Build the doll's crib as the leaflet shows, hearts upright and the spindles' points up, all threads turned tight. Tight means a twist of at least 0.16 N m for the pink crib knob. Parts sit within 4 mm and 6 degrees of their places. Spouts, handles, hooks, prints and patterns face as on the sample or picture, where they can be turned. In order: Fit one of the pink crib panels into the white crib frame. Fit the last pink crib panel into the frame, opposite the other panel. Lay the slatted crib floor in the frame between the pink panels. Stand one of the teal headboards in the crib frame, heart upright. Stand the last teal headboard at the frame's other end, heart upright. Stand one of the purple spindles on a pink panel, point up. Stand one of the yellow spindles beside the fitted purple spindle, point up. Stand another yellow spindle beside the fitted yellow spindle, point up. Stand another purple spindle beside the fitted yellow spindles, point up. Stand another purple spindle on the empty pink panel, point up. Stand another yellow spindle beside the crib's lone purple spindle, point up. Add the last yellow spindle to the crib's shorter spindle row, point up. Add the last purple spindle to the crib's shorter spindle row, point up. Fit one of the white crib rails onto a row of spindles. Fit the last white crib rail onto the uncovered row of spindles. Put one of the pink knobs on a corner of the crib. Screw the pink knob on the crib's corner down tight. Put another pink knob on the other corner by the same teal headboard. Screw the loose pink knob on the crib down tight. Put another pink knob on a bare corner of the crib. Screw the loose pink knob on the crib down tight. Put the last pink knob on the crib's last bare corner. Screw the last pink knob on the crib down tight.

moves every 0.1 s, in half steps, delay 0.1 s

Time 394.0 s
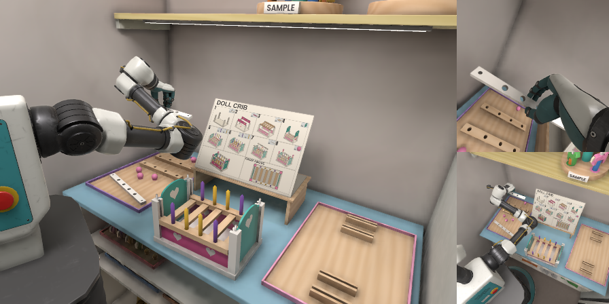C524 R435577540504597522552479583018t515530624i524563625m507563625r490543556l478542551e465583460

hold
hold
B498500500
B492501499
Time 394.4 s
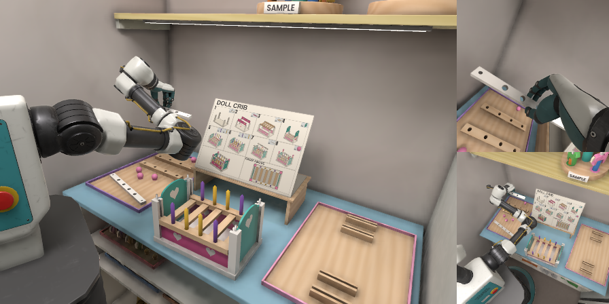C524 R435577540504597522552479583018t515530624i524563626m506563625r490543556l478542551e466583460

B483503497
B474505496
B465507495
B458508494
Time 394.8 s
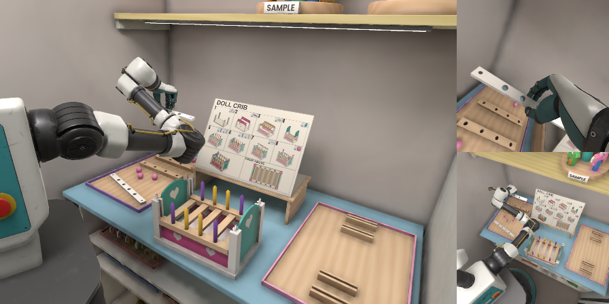C524 R441577530505597522553479582018t515530624i524563626m506563625r490543556l478542551e471583450

B451509492
B445510491
B439511490
B435512490
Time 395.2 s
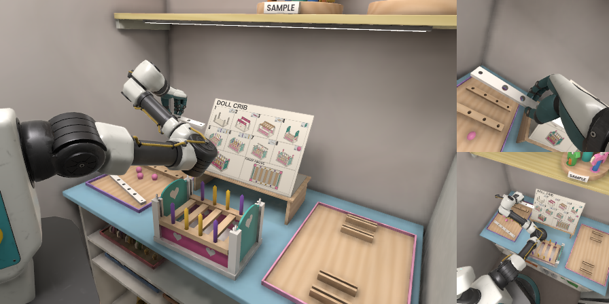C524 R455577507505597522555479581018t515530624i524563626m506563625r490543556l478542551e483583427

B432512489
B430513489
R498500498 B429513489
B429513489
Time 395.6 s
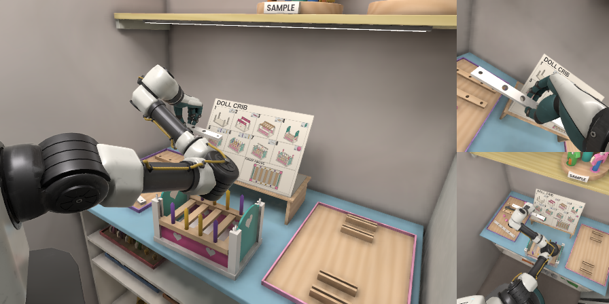C524 R472577478506597522557479579018t515530624i524563626m506563625r490543556l478542551e497583396

B432512489
B434512490
B437512490
B442511491
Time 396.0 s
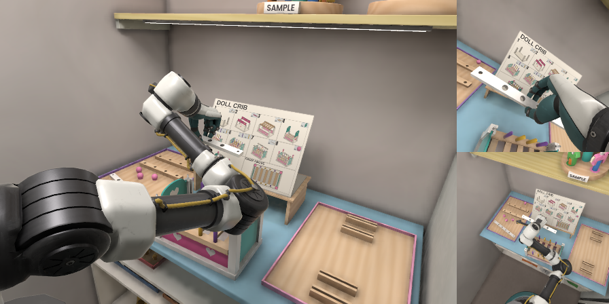C524 R487577449506597522560479577018t515530624i524563626m506563625r490543556l478542551e510583367

B449509492
B456508493
B463506494
B471505496
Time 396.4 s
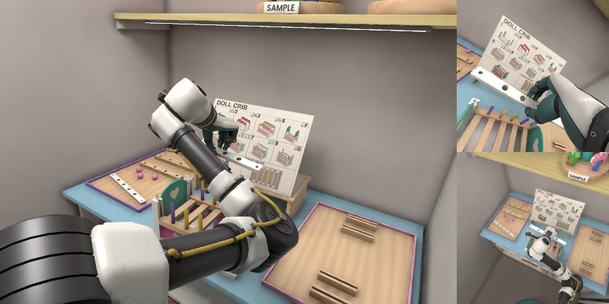C524 R497577428507597522561479576018t515530624i524563626m506563625r490543556l478542551e518583346

B480504497
B489502498
hold
hold
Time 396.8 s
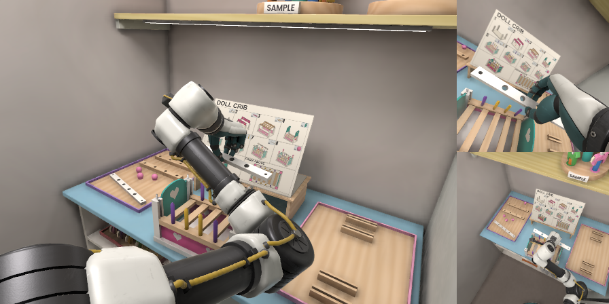C524 R500576422507597522562479576018t515530624i524563626m506563625r490543556l478542551e520583340

hold
hold
hold
R492516512492494502500
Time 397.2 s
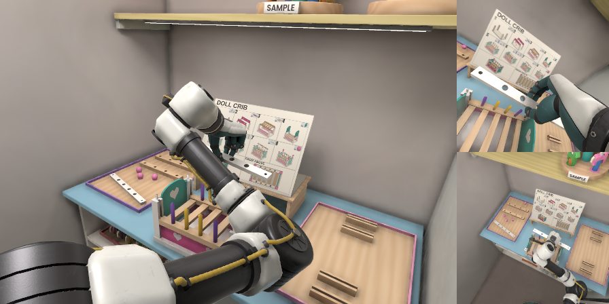C524 R500577423507597522562479576018t515530624i524563626m506563625r490543556l478542551e520583340

R486536530484490504500
R486564552476486506500t502512497i499494498
R493578564474484506500
R498580556478486504500
